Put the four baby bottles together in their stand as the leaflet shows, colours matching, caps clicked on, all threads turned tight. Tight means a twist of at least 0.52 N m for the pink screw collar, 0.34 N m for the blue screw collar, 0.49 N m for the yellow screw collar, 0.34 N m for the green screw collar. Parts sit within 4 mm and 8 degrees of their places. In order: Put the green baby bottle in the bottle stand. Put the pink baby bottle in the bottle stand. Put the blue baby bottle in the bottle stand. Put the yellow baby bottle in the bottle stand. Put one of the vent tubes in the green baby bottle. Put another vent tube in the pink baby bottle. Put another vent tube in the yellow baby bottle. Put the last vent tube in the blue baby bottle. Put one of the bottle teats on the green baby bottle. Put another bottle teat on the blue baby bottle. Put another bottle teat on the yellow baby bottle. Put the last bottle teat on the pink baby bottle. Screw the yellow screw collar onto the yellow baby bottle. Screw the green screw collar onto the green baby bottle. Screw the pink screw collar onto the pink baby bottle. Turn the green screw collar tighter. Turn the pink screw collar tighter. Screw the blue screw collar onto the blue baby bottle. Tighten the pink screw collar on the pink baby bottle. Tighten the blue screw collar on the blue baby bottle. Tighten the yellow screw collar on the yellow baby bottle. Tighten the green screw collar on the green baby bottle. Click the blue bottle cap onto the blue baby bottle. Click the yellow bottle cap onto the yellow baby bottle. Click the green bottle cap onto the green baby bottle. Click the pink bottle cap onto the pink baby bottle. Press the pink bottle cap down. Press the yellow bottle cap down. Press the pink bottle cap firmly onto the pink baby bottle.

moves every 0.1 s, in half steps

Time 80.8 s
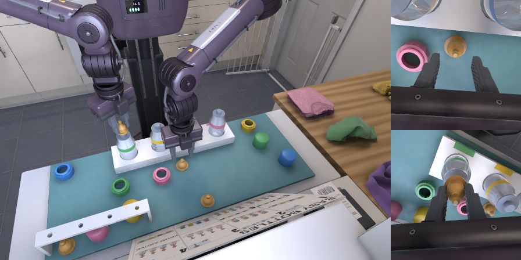C548 R452629358500600500562500578024e384531360 L496652353500600500593500537045e542548401

L499496502
R499500504
hold
hold
hold
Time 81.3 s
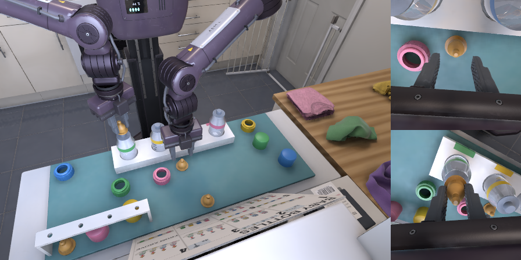C548 R452629358500600500562500578024e384532360 L496652353500600500593500537045e541548401

R502500501500500500496 L501508502
R504502501500500500509 L501520504e499526498
R503506503 L501532504e498540499
R503510505 L501538502
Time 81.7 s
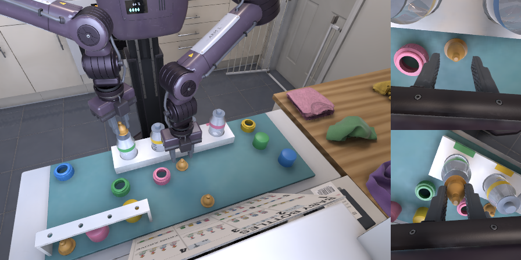C548 R452630358500600500562500578024e384532360 L496656353500600500593500537045e541553401

R501514502 L501540502
R499516502 L501536502
R499514504 L499524502
R499516504 L499514502
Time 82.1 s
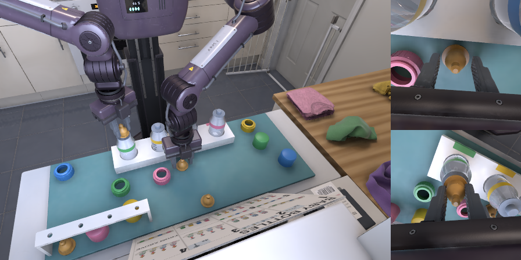C548 R452632358501600500562500578026e385533359 L496664353500600500593500537045e540558401

R499516504499500502509
hold
R501500502500500500509
L501498504
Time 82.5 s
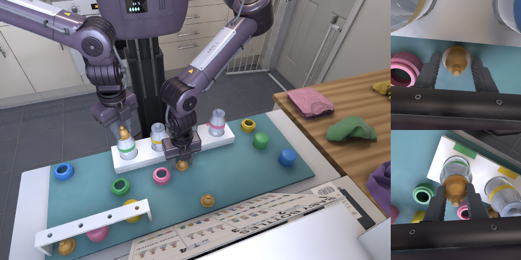C548 R452634358500600500562500578028e385534359 L496665353500600500593500537045e539558401

R499500504500500500509
hold
R501498502500500500509
R501498502500500500516 L501498502500500500497
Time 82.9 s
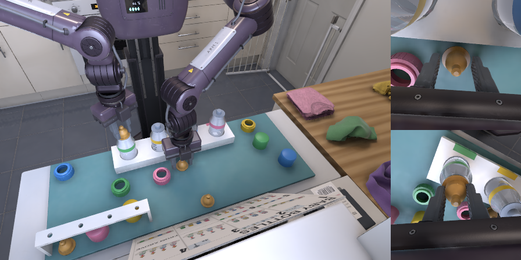C548 R452634358500600500562500578029e385534359 L496665353500600500593500537045e540558401

hold
hold
hold
hold
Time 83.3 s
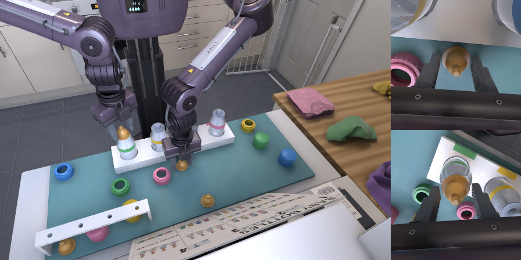C548 R452634358500600500562500578045e385534359 L496665353500600500593500537042e540558401

L501498502500500500497
hold
L501500502499500502497
hold
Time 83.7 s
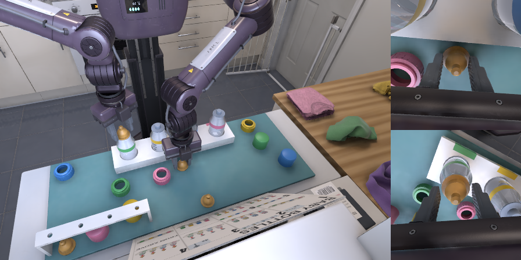C548 R452634358500600500562500578045e385534359 L496665353500600500593500537036e540558401

R501500502 L501498502500500500497
hold
L499498502498500499497
hold
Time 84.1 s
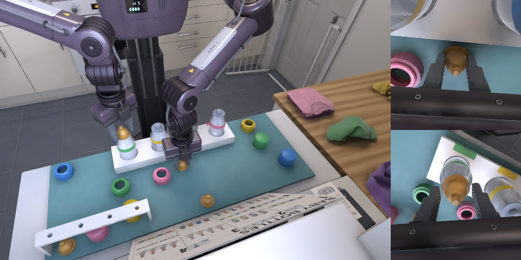C548 R452634358500600500562500578045e385534359 L496665353500600500593500537030e540558401

L501500504500500500497
hold
hold
L501498502500500500497
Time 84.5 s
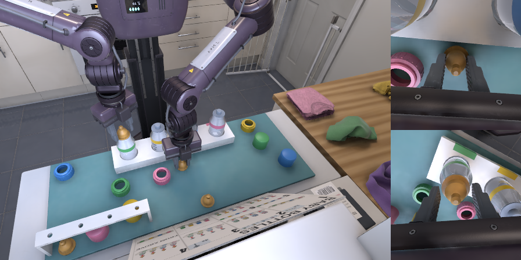C548 R452634358500600500562500578045e385534359 L496665353500600500593500537028e540558401

hold
hold
L501486502500500500497
L501470502
L500448506500508500500
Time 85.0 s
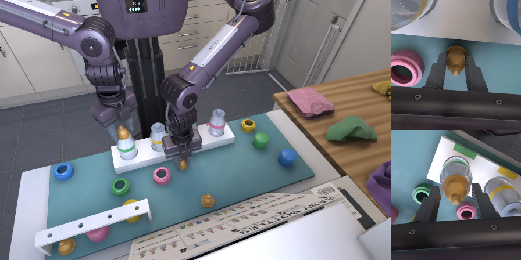C548 R452634358500600500562500578045e385534359 L496662353500600500593500537026e541557401

L503430511500516500500e515454504
L506416521500524500497e526440510
L508410531500530500500e530436517
L508406538500534500500
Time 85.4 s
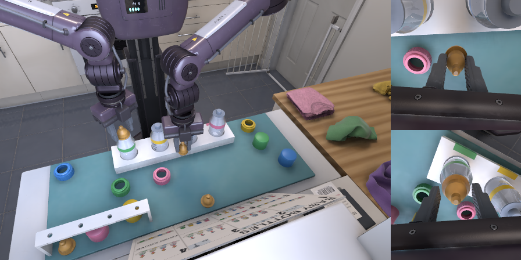C548 R452634358500600500562500578045e385534359 L497645357500600500598500520025e546544404

R501498502 L509408542502534501500
R501486502 L509420548502532501500
R501472502 L513438556500530500500
R504462499 L512460558500526500500
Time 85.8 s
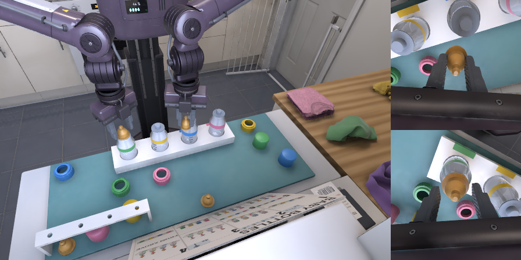C548 R452632358500600500562500578045e384533360 L499627367500600499600500495024e554534410

R511458497 L512484558502520501500e522474525
R519468493 L510502545502512501500e508478515
R526484489 L506512529e504488507
R544502477499500498500 L504514516e498500499
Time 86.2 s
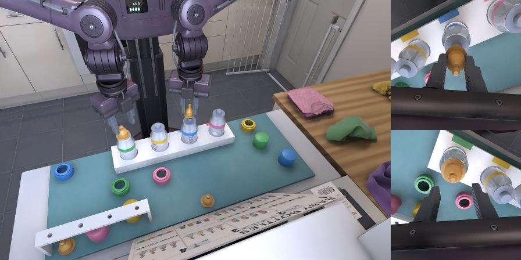C548 R456625356500600500562500578045e387530360 L501627377500600500599500485024e558529415

R566518465495500494500 L504512509
R579528458493500494500 L500508506500500500500
R585532458492500491500e575514486
R586530456492500491500
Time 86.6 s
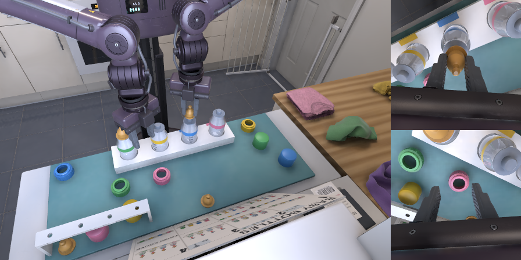C548 R473631347505600496562500578045e401533356 L501629377500600500599500485024e558530415

R584530456492500491500
R586532456492500491500
R586532456492500491500
R586532454493500490500
